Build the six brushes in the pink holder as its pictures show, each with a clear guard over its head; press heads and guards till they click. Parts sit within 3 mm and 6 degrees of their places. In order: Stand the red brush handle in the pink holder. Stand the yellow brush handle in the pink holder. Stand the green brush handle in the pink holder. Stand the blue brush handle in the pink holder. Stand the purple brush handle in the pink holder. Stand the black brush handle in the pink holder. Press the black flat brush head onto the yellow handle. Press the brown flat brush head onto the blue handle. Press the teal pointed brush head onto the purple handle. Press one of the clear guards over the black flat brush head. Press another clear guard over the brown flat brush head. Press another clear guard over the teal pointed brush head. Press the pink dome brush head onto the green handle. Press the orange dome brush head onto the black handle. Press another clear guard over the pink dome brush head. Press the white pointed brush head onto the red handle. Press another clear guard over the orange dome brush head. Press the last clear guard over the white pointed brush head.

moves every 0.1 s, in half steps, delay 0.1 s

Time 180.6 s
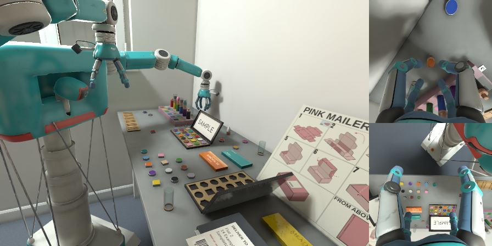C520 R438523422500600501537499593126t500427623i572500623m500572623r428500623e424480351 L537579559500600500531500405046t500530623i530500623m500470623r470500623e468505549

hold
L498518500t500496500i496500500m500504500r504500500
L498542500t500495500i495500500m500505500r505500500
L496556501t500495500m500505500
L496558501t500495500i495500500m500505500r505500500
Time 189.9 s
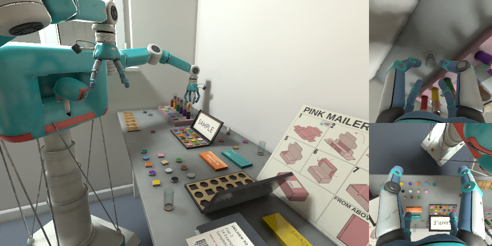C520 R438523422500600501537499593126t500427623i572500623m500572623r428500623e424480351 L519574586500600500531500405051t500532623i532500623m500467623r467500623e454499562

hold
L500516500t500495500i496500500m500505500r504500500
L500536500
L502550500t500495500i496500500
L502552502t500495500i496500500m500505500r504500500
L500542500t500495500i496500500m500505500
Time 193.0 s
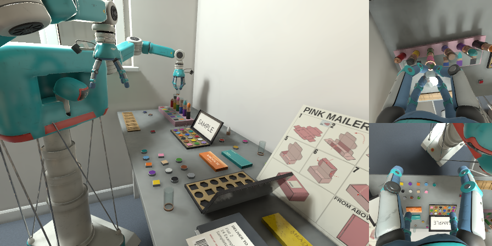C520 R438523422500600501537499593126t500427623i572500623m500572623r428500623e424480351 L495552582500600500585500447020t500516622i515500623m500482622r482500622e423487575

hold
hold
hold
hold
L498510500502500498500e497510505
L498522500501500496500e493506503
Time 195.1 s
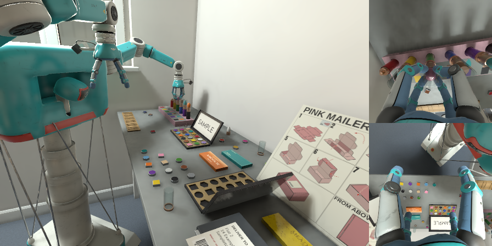C520 R438523422500600501537499593126t500427623i572500623m500572623r428500623e424480351 L495568582502600500585498447020t500515622i515500622m500482622r482500622e426489574

Lt500483490i475500484m500526485r527500484
hold
hold
Lt500482490m500526484
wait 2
L498502500t500491495i486500493m500514493r515500493
L498506500t500500499i499500500m500501500r501500500
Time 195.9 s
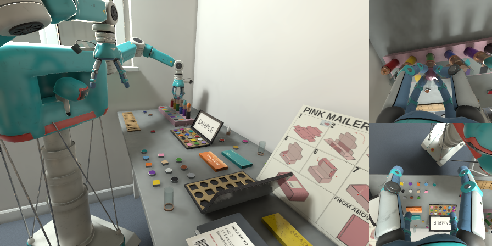C520 R438523422500600501537499593126t500427623i572500623m500572623r428500623e424480351 L495567582502600500585498447020t500516622i515500622m500482622r482500623e426489574

Lt500501500i501500500m500499500r499500500
Lt500502500i502500500m500497500r498500500
Lt500503500i503500500m500497500r497500500
Lt500508500i510500500m500492500r492500500
Lt500511501i512500500m500491501r490500500
Lr493500500
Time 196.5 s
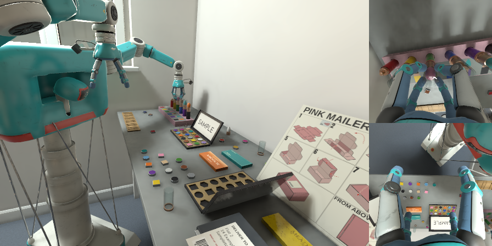C520 R438523422500600501537499593126t500427623i572500623m500572623r428500623e424480351 L495568582502600500585498447030t500521622i520500623m500477623r477500623e426489574

Lm500496500
L500492502t500502500
L498472502
L495450497
L482430483
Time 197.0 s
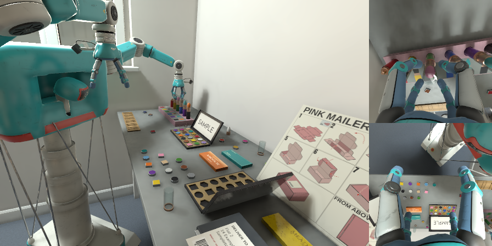C520 R438523422500600501537499593126t500427623i572500623m500572623r428500623e424480351 L495566582502600500585498447046t500530623i530500623m500470623r470500623e425488574

L465416468
L443420450500498500500e429502512
L429432438e427508510
L431452438
L438470445
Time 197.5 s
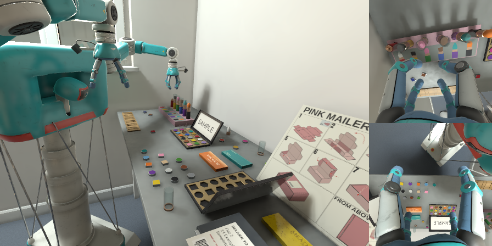C520 R438523422500600501537499593126t500427623i572500623m500572623r428500623e424480351 L484547572503600500585498448046t500530623i530500623m500470623r470500623e409488577

L455484458
L470490471
L485496487
L495498497
hold
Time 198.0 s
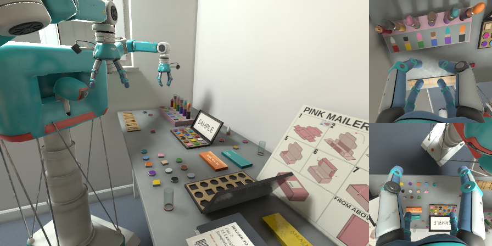C520 R438523422500600501537499593126t500427623i572500623m500572623r428500623e424480351 L473542562502600500585498448046t500530623i530500623m500470623r470500623e400488577

hold
B501500496
B505500483
B510500464
L504498497 B514499448
L505498495 B517499438
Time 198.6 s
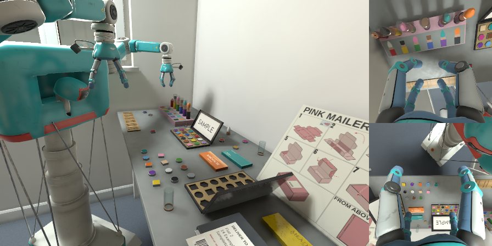C520 R439523419500600501541499591126t500427623i572500623m500572623r428500623e422480348 L480542557502600500583498444046t500530623i530500623m500470623r470500623e408488574

R500498498 B518498435
B517496440
B514495452
B511493471
L497498505 B506491491
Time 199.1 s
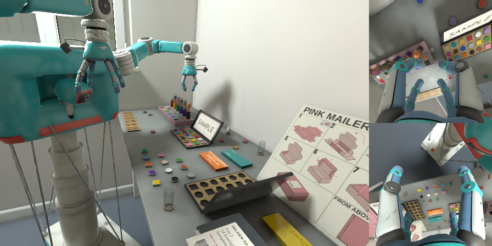C520 R441523399500600501561499579126t500427623i572500623m500572623r428500623e408480335 L513543524502600500567499426046t500530623i530500623m500470623r470500623e448488559

R499498504 L495498507
L493496507
hold
hold
hold
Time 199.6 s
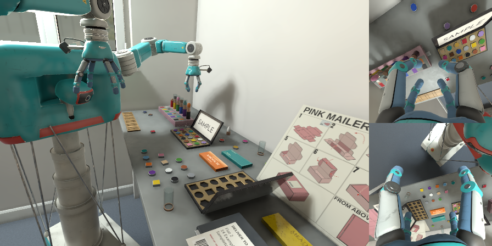C520 R441523398500600501563499578126t500427623i572500623m500572623r428500623e408480334 L516542521502600499566498425046t500530623i530500623m500470623r470500623e451488557

hold
hold
hold
L517508493500508500500 B500500500
L537520483500518500500
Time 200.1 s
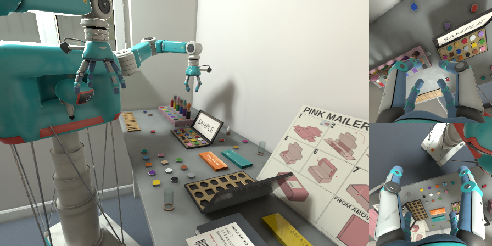C520 R442523398500600501563499578126t500427623i572500623m500572623r428500623e408480334 L516543522502600499566498425046t500530623i530500623m500470623r470500623e451488557

L562536472500530502500
L579546466500538502500
L588552460500544500500
L594556457500548500500
L596556457500548500500
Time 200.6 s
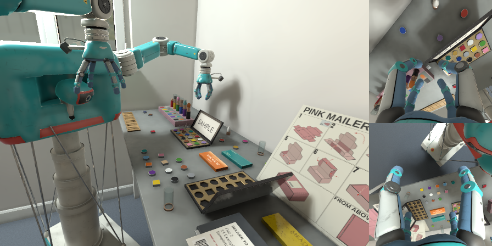C520 R442523398500600501563499578126t500427623i572500623m500572623r428500623e408480334 L533553513501600499542499409046t500530623i530500623m500470623r470500623e470487549

L596556457500546500500
L592554460502546500500
L588550460502544500500
L577548465500538500500e566532422
L558542474500530498500
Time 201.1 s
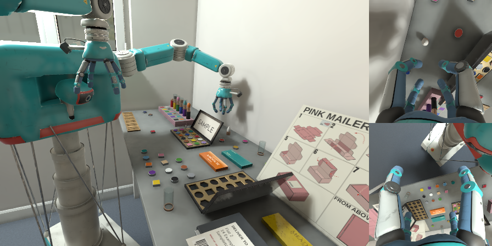C520 R442523398500600501563499578126t500427623i572500623m500572623r428500623e408480334 L559569502499600500499500400046t500530623i530500623m500470623r470500623e495493529

L534532487500518498500
L513524495
L504512499
L500504500
hold
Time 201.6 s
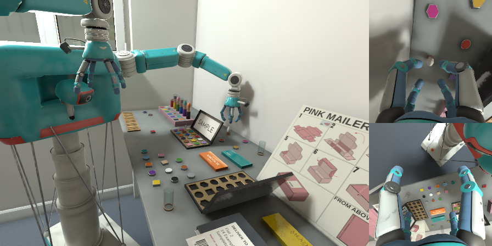C520 R442523398500600501563499578126t500427623i572500623m500572623r428500623e408480334 L568578498500600500485500401046t500530623i530500623m500470623r470500623e503499519

hold
hold
L499520504500502500500t500495500i495500500m500505500r505500500
L497544507
L497560507t500495500i495500500r505500500
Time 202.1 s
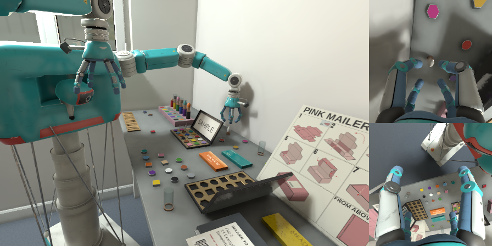C520 R442523398500600501563499578126t500427623i572500623m500572623r428500623e408480334 L568580498500600500484500401045t500529623i529500623m500471623r471500623e503500519

L498562502t500495500i495500500m500505500r505500500
L498548500t500495500i495500500m500505500r505500500
L498534500t500495500i495500500m500505500r505500500
L500516502t500495500i495500500m500505500r505500500
Lt500495500i495500500m500505500r505500500
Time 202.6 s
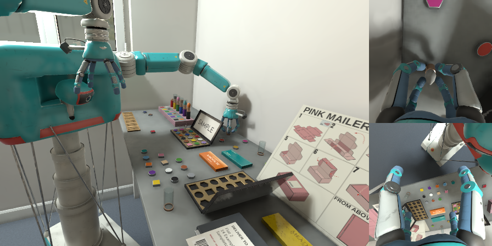C520 R442523398500600501563499578126t500427623i572500623m500572623r428500623e408480334 L568594498500600500484500401029t500521623i522500623m500478623r478500623e505507516

Lt500495500i495500500m500505500r505500500
Lt500495500i494500500m500505500r506500500
Lt500495500i494500500m500505500r506500500
L498498500t500499499i498500499m500502499r502500499
Lt500489494i484500491m500516491r516500491
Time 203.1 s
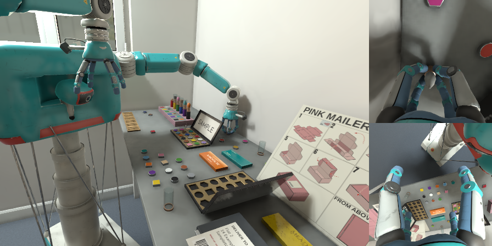C520 R442523398500600501563499578126t500427623i572500623m500572623r428500623e408480334 L568595498500600500484500401018t500515624i516500624m500483624r484500624e505508516

Lt500480487i472500480m500529480r529500480
L498494502t500473481i464500471m500536471r536500470
L498474502i465500472r535500471
L498452502t500475482
L490432512500496498500i466500473m500535473
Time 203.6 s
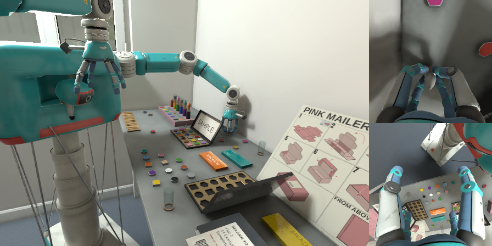C520 R442523398500600501563499578126t500427623i572500623m500572623r428500623e408480334 L568593499500600500484500401014t500513623i514500622m500485622r486500623e505506517

L481420530500492500500
L463430560498484500500
L448448588498474500500
L440460601500470500500
L438464602500470500500
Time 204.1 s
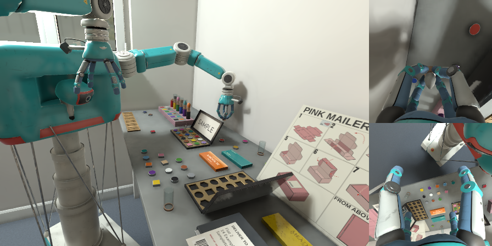C520 R442523398500600501563499578126t500427623i572500623m500572623r428500623e408480334 L560576511500600499496499400014t500513622i514500622m500485622r486500623e495495530

L438464602500472500500t500477483m500533473r533500473
L438464602500472500500
L437464604500470500500
L439464604500470502500e430484540
L439464604500470502500
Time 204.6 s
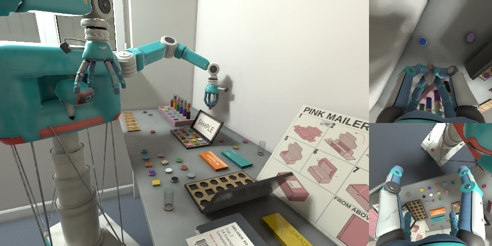C520 R442523398500600501563499578126t500427623i572500623m500572623r428500623e408480334 L544567539501600500524499403012t500512622i513500622m500486622r488500622e476487546

L440466601500470500500
L438466602500470500500t500477484r532500474
L439464604500470500500
L438466602500472502500e452496513
L434468602500470502500e456500513
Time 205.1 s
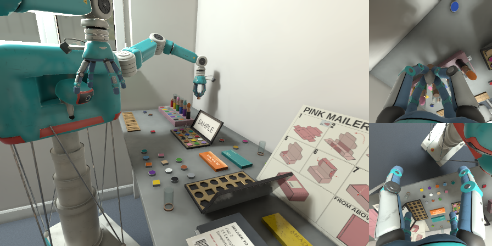C520 R442523398500600501563499578126t500427623i572500623m500572623r428500623e408480334 L528558567501600499550499414012t500512622i513500622m500486622r488500622e459484553

L427476598500470500500e458500512
L421486595500470500500e457502510
L413500586500470500500
L407512579502470500500
L406522571502472500500e462500505
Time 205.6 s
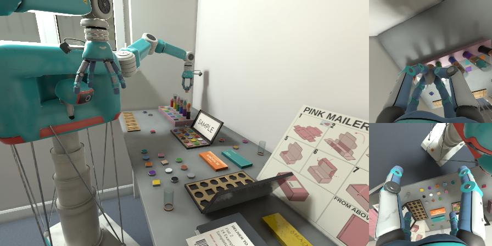C520 R442523398500600501563499578126t500427623i572500623m500572623r428500623e408480334 L507554594500600499573499431012t500512622i513500622m500486622r488500622e447484556

L406528563500474500500e474498503
L419530553500478502500e484502503
L440532538500482500500e489512506
L466534523500490500500
L485528509
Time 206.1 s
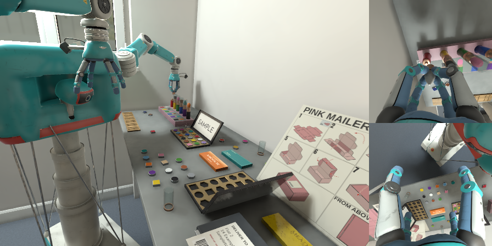C520 R442523398500600501563499578126t500427623i572500623m500572623r428500623e408480334 L485562610500600500586499450012t500512622i513500622m500486622r488500622e440486558

L498516500
L500504500
hold
hold
hold
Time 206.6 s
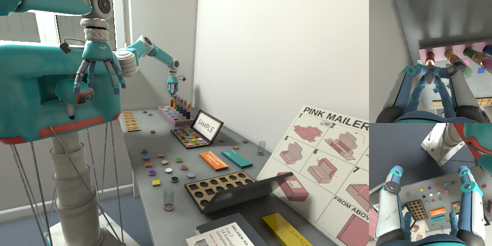C520 R442523398500600501563499578126t500427623i572500623m500572623r428500623e408480334 L484567611500600500587500451012t500512622i513500622m500486622r488500622e440488558

L500508500500498502500
L502518502501500504500
L502518502m500534472r532499475
L500516500
hold
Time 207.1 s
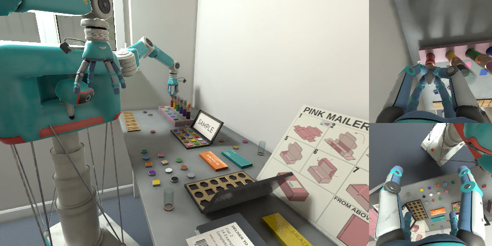C520 R442523398500600501563499578126t500427623i572500623m500572623r428500623e408480334 L484570611498600500587502451012t500512622i513500622m500486622r488500622e442489559

L500504500
hold
hold
hold
L499510496
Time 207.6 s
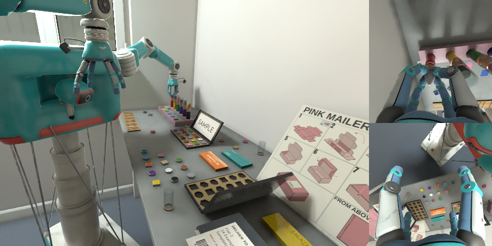C520 R442523398500600501563499578126t500427623i572500623m500572623r428500623e408480334 L484570611498600500587502451012t500512622i513500622m500486622r488500622e442490559

L500516492498500500500
L500520490496502501500
L500522492
L501520494t500477483m500533473r533500473
L501514494
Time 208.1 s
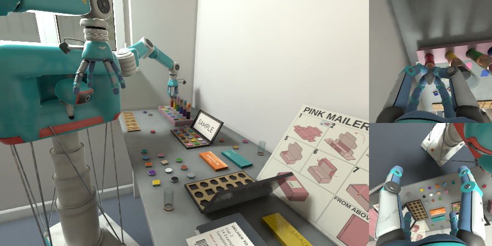C520 R441523398500600501563499578126t500427623i572500623m500572623r428500623e408480334 L484572610498600500587501450012t500512622i513500622m500486622r488500621e442490559

L500508502498500500500
L501500506498498500500
L501494506500498500500
L500490502
L498490500
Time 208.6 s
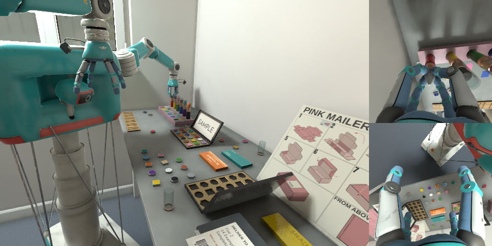C520 R442523398500600501563499578126t500427623i572500623m500572623r428500623e408480334 L484572611498600500587502451012t500512622i513500622m500486622r488500621e442490559

L498494500
hold
hold
hold
L498502500t500487493i481500489m500519489r519500489
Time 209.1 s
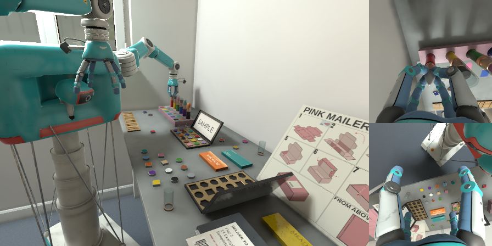C520 R442523398500600501563499578126t500427623i572500623m500572623r428500623e408480334 L484571611498600500587502451012t500512622i513500622m500486622r488500622e442490559

L500504500t500501500i499500500m500501500r501500500
L500504500t500502500i501500500m500499500r499500500
Lt500502500i502500500m500498500r498500500
Lt500503499i503500499m500497499r497500499
Lt500508500i508500500m500492500r492500500
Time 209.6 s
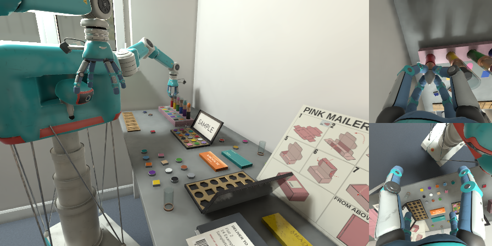C520 R442523398500600501563499578126t500427623i572500623m500572623r428500623e408480334 L484571611498600500587502451017t500514622i516500623m500484623r485500622e442490559

Lt500517500i517500500m500484500r482500500
L500496500t500515501i515500501m500486501r485500501
Lt500510501r489500501
L500492500
L500472500
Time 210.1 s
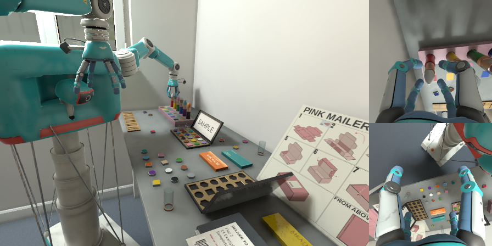C520 R442523398500600501563499578126t500427623i572500623m500572623r428500623e408480334 L484571611498600500587502451048t500531623i531500623m500469623r470500623e442490559

L498450500
L500426498
L503406493500502500500
L506390487500504500500
L511380482500504500500
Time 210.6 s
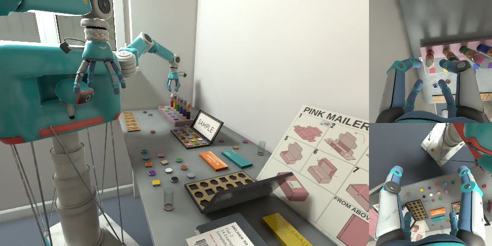C520 R442523398500600501563499578126t500427623i572500623m500572623r428500623e408480334 L484556611498600501587502451051t500532623i532500623m500468623r468500623e440482557

L512376477500506500500e502444471
L512376477500506500500e505450473
L514378477500506500500
L514378477500506500500
L518382466500508500500
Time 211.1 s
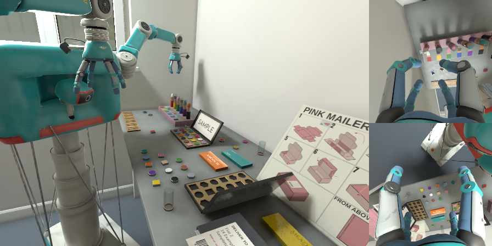C520 R442523398500600501563499578126t500427623i572500623m500572623r428500623e408480334 L487523605498600501584502446051t500532623i532500623m500468623r468500623e440469550

L524394455498510500500
L527426450498512500500e503492493
L529458450498512500500e485520517
L527470452500512498500e483522518
L532474445500514498500e493510507
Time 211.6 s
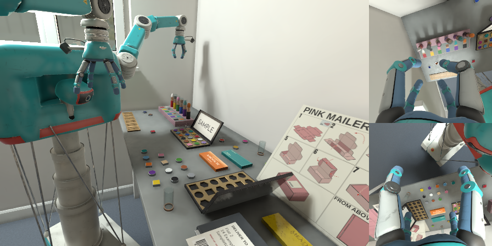C520 R442524398500600501563499578126t500427623i572500623m500572623r428500623e408480334 L494500593498600500578502438051t500532623i532500623m500468623r468500623e441465547

L545486418500520500500e497504505
L556506401500524500500e498502502
L556528401500524500500e502504502
L551550407500524500500
L544572422500520500500
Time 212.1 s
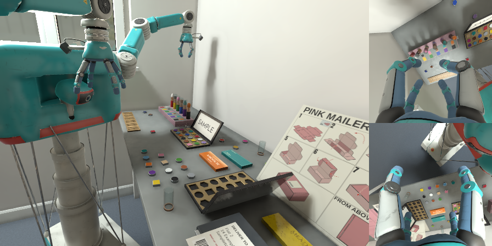C520 R442523398500600501563499578126t500427623i572500623m500572623r428500623e408480334 L506500570499600501565502424051t500532623i532500623m500468623r468500623e440466548

L535584438498516500500
L526580454498512498500
L518566468498508498500
L510544480500504500500
L506526489500502500500
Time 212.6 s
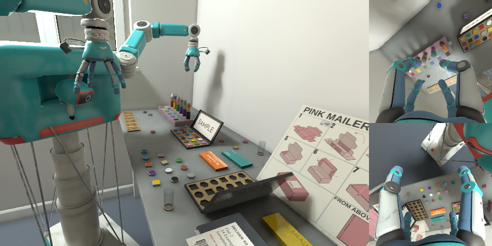C520 R442523398500600501563499578126t500427623i572500623m500572623r428500623e408480334 L515520554499600501554502416051t500532623i532500623m500468623r468500623e443469550

L502510498
L498502500
hold
hold
B501500497
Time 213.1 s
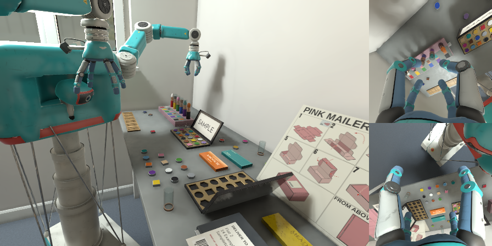C520 R442523398500600501563499578126t500427623i572500623m500572623r428500623e408480334 L516524553499600501554502416051t500532623i532500623m500468623r468500623e443470550

B504500486
B509500469
L503498495500502500500 B513499452
B516499440
R500498498 L504498497 B518498435
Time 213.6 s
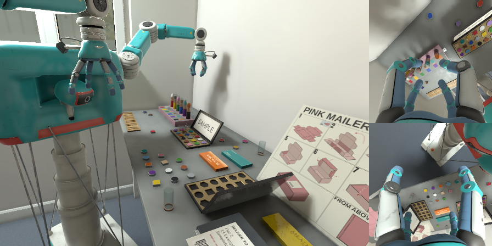C520 R441523391500600501568499573126t500427623i572500623m500572623r428500623e403480330 L527524540499600501547501412051t500532623i532500623m500468623r468500623e454470543

B518497439
B515496449
B512494465
L497498507 B507493486
R501498504 L495498507
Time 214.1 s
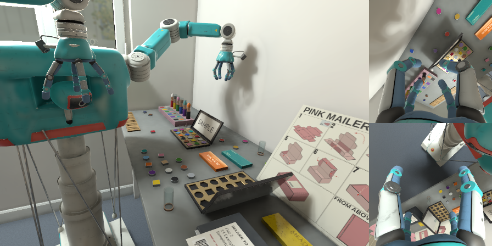C520 R438523374500600501583499556126t500427623i572500623m500572623r428500623e387480323 L554524500499600502526502403051t500532623i532500623m500468623r468500623e484470519

R497496507
hold
hold
hold
hold
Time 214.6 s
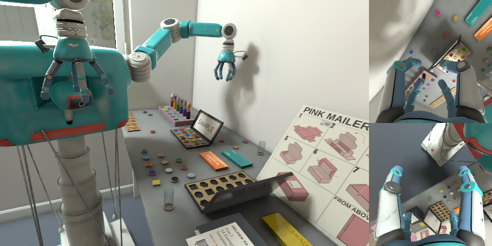C520 R438523373500600501583499556126t500427623i572500623m500572623r428500623e387480322 L554524500499600501526502403051t500532623i532500623m500468623r468500623e484470518

hold
hold
hold
L490506480500504500500 B500500500
L479514453500508500500
